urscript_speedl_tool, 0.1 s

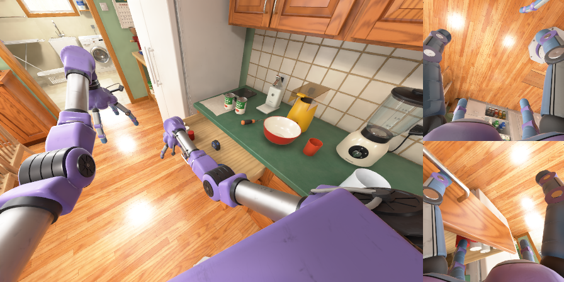R -249 705 666, -20 93 32, -72 -36 59, 195, tips 0 -108 179, 110 0 179, 0 109 179, -109 0 179. L -482 417 538, -6 100 -4, 97 7 23, 195, tips 0 110 179, 110 0 179, 0 -110 179, -110 0 179. Camera 791, 0 70 71, 100 0 0

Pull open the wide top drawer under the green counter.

speedl(in_tool([0.000, 0.000, 0.000, 0.00, 0.00, 0.00]), a=5) # right
rq_move(0) # right
set_thumb([0.000, 0.000, 0.000]) # right
set_index([0.000, 0.000, 0.000]) # right
set_middle([0.000, 0.000, 0.000]) # right
set_ring([0.000, 0.000, 0.000]) # right
speedl(in_tool([0.000, 0.000, 0.000, 0.00, 0.00, 0.00]), a=5) # left
rq_move(0) # left
set_thumb([0.000, 0.000, 0.000]) # left
set_index([0.000, 0.000, 0.000]) # left
set_middle([0.000, 0.000, 0.000]) # left
set_ring([0.000, 0.000, 0.000]) # left
